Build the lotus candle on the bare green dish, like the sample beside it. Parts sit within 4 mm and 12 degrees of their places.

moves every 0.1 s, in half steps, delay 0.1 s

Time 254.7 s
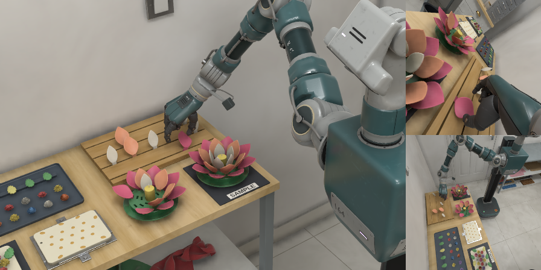C535 R474745605483596523415498448034t515513624i515580625m506543574r490540566l478539560e544636579

R509502504
R508506501
R504508500
R503508499
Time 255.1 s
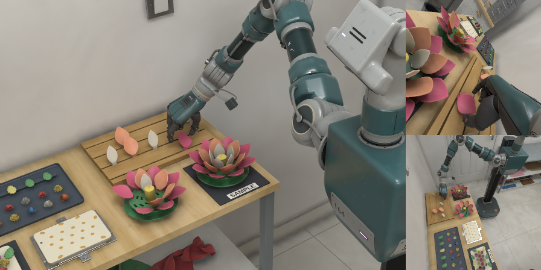C535 R476747606483596523415498448034t515513624i515580625m506543574r490540566l478539560e545637579

R503510499
R501510498
R499506497
R497504497
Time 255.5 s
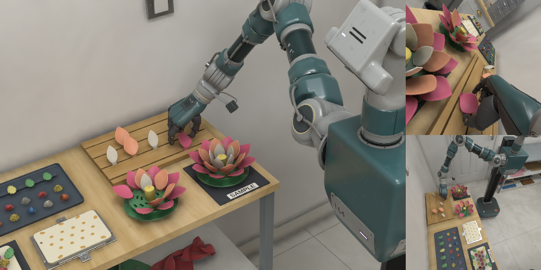C535 R476749606483596523415498448034t515513624i515580625m506543574r490540566l478539560e545639580

R495500496
R494496493
R494494493
R494494493
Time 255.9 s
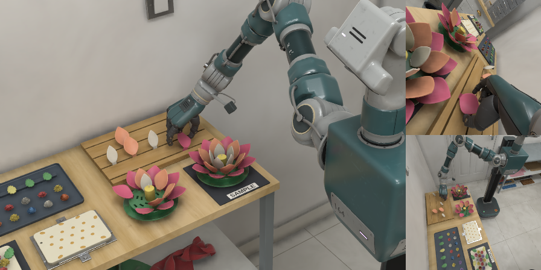C535 R475749606483596523415498448034t515512624i515580625m506543574r490540566l478539560e544639580

hold
hold
hold
R501500498
R501502498
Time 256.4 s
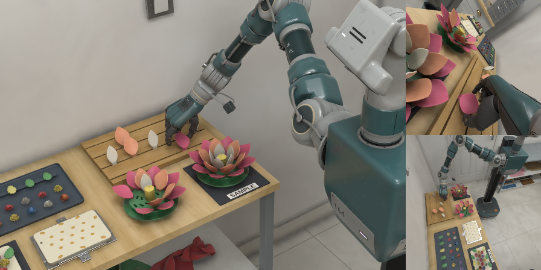C535 R474748605483596523415498448034t515512624i515580625m506543574r490540566l478539560e544639579

R499502497
R498500495
R494496493
R492494492
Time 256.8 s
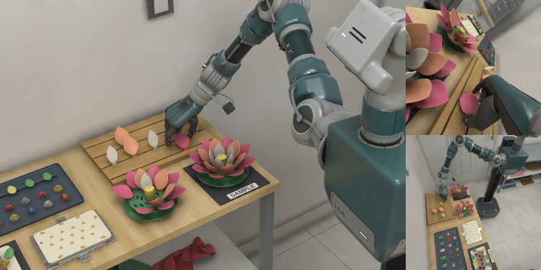C535 R474749605483596523415498448034t515512624i515580625m506543574r490540566l478539560e544639580

R492494492
R494494493
R496494494
R497494492
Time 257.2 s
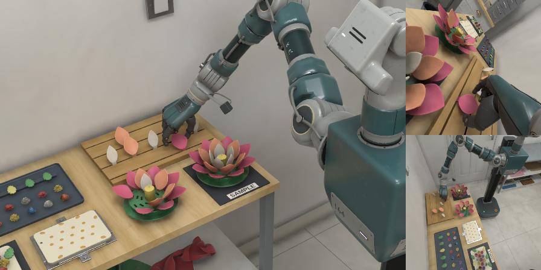C535 R472747604483596523415498448034t515512624i515580625m506543574r490540566l478539560e543638579

R497496492
hold
hold
hold
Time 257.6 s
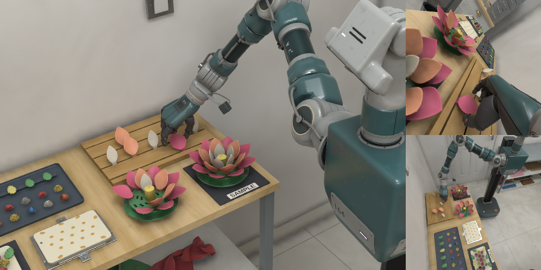C535 R471747603483596523415498448034t515512624i515580625m506543574r490540566l478539560e543638579

R501498498501500498500
R503498497503500497500
R506498496506500492500
R507498494507500488500
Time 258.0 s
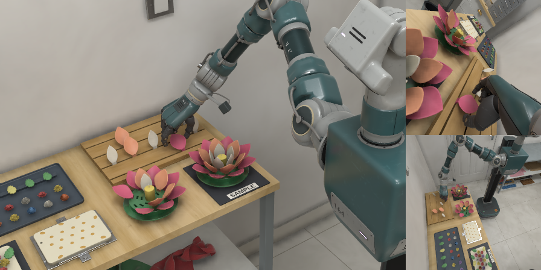C535 R472747603486596525415501447034t515512624i515580625m506543574r490540566l478539560e542636578

R505500493507500488500
R505500493507500490500
hold
R503498497501500498500
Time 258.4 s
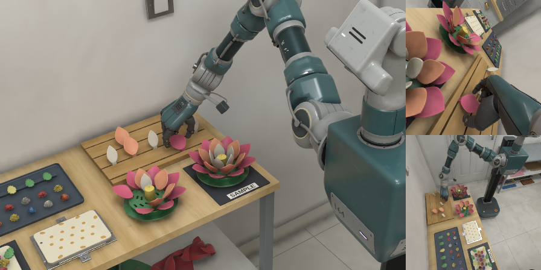C535 R473747602493595529415510448034t515512624i515580625m506543574r490540566l478539560e539633576

R501498498
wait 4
R501500498t500504500i500497500
Rt500507500i500494500m500500497r500500497l501501498
Rt500505500i500495500m500501500r500499500l501500500
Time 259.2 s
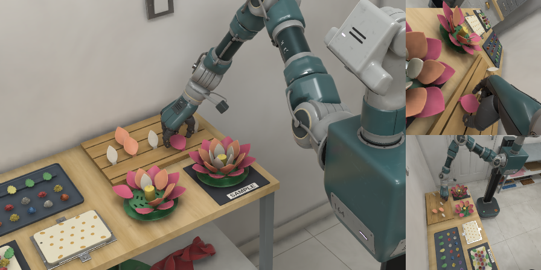C535 R473747602493595529415510448032t515514624i515579625m506543574r490540566l478539560e538633576

Rt500504500i500496500r500500501
R501500498t500502500m500500501r500500501
Rt500506499i500493499m500500498r500501498l500500498
Rm500500497r500500497
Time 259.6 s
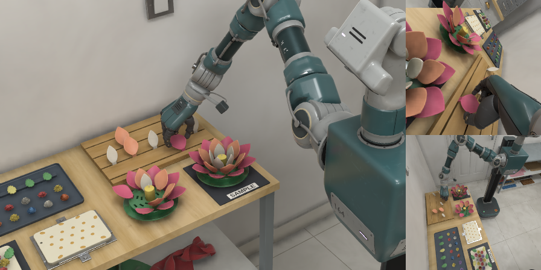C535 R473747602493595529415510448028t515517624i515576625m506544574r490540566l479539559e538633576

Rt500508499i500493499m500500497r500500497l501500497
R502498496504500502500i501493499m500500497r500500497l501501497
R502496495509498504500m500500497r500500497
R504490495508498506500m500500497r500500497l500500498
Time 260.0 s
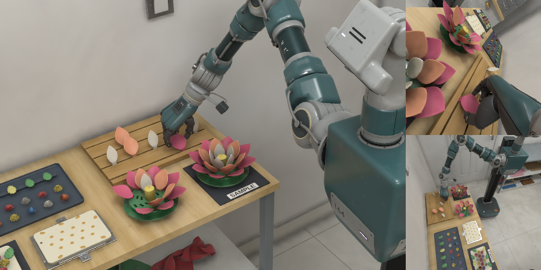C535 R473747602493595530415510448026t515518624i515575625m507544570r490540562l479539556e539633576

R503488497505500504500m500500497r500500497l500500498
hold
Rm500500497r500501498l500501499
hold
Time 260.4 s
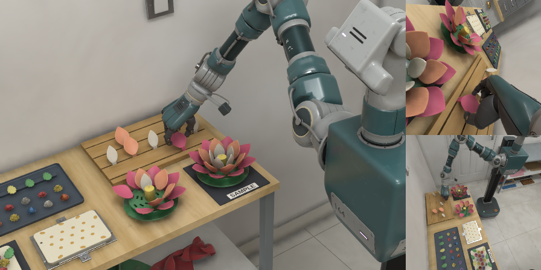C535 R473746602490594534415510448026t515518624i515575625m507544566r490540559l479540553e542633576

R502498496
Rm500501499r499501499l500501499
R501498498
hold
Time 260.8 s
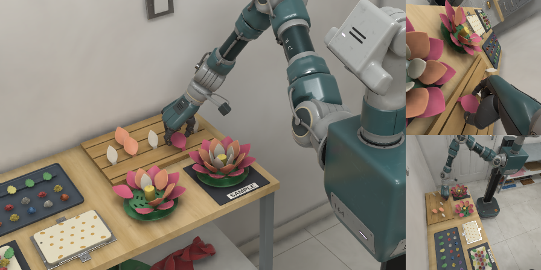C535 R473745602490594534415510448027t515518624i515575625m507545564r490542557l478541552e542632576

hold
R501498498502500501500
R502496496
R502492496
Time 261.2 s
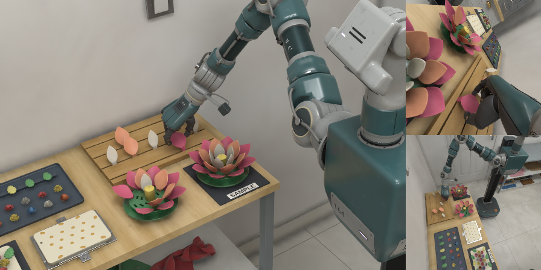C535 R473745602490593534415510448027t515518624i515575625m507545564r490542557l478541552e543632576

R501488498
R501482498
R501476498
R501470498
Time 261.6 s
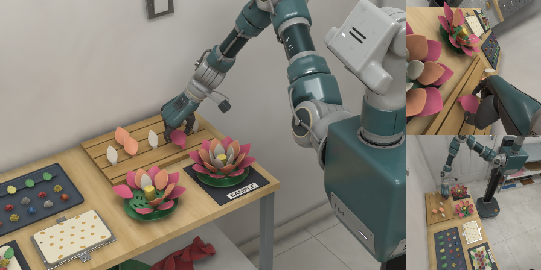C535 R473742602490593535415510448027t515518624i515575625m507545564r490542557l478541552e543629574

R502466496
R502462496
R501458498
R500458500
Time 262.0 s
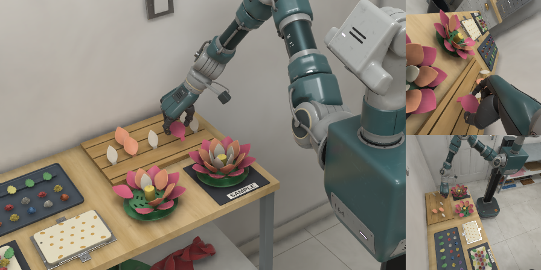C535 R473735602490593535415510448027t515518624i515575625m507545564r490542557l478541552e543625572

R502460496502498501500
R497468488502492501500
R493476477501482503500
R486486457500468504500
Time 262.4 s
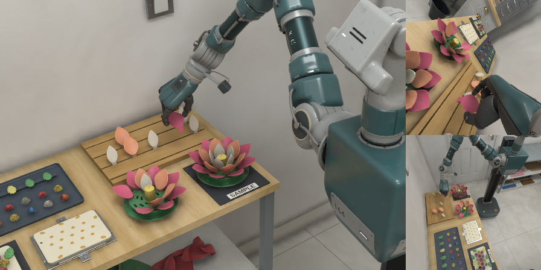C535 R472727600487593535419510442027t515518624i515575625m507545564r490542557l478541552e543619567

R479492438501454507500
R474496425502442510500
R469498416501436512500
R468500414500432511500
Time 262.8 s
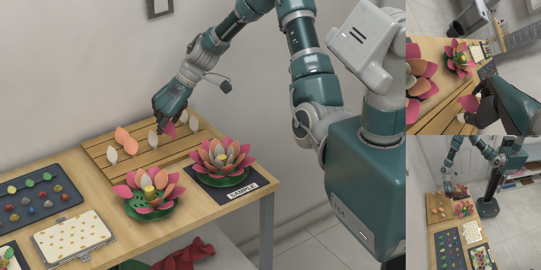C535 R466726584468591527448507415027t515518624i515575625m507545564r490542557l478541552e544621569

R466500413498432510500
R466500413495432511500
R465500415495430511500
R465500417493430510500
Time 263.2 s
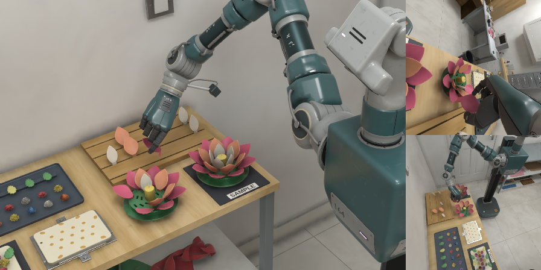C535 R457726565453588504497503400027t515518624i515575625m507545564r490542557l478541552e538628572

R463500416492432508500
R465500417492434508500
R467500422493438506500
R471502437494450504500e446562504
